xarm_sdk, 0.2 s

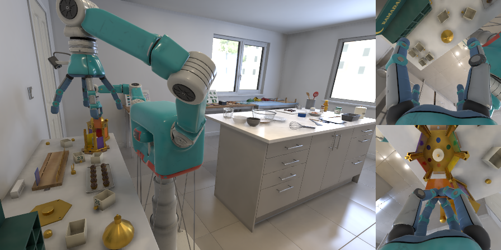R 233 -662 228, -2 1 -100, 13 -99 -1, 1, tips 0 -8 122, 9 0 122, 0 7 123, -7 0 122. L 378 317 483, 0 0 -100, 0 -100 0, 126, tips 0 73 123, 73 0 123, 0 -73 123, -73 0 123. Base. Camera 433 845 577, -54 -80 -27, -83 55 4
right.set_servo_cartesian([233.1, -662.2, 228.2, -179.3, 1.3, 7.5])
right.set_gripper_position(9)
right.move_thumb(0.0, -8.0, 122.4)
right.move_index(8.5, 0.0, 122.1)
right.move_middle(0.0, 6.8, 123.1)
right.move_ring(-7.2, 0.0, 122.0)
left.set_servo_cartesian([377.7, 316.7, 483.3, -180.0, 0.0, 0.0])
left.set_gripper_position(850)
left.move_thumb(0.0, 72.7, 123.1)
left.move_index(72.8, 0.0, 123.1)
left.move_middle(0.0, -72.8, 123.1)
left.move_ring(-72.8, 0.0, 123.1)
base.move(0.0, 0.0, 0.0)

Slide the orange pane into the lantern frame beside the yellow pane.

right.set_servo_cartesian([230.7, -660.9, 224.0, -180.5, 0.1, 7.5])
right.set_gripper_position(0)
right.move_thumb(0.0, 6.2, 113.0)
right.move_index(-11.2, 0.0, 108.8)
right.move_middle(0.0, -16.4, 106.7)
right.move_ring(12.1, 0.0, 108.1)
left.set_servo_cartesian([377.6, 316.8, 483.3, -180.0, 0.0, 0.0])
base.move(0.1, 0.0, 0.0)
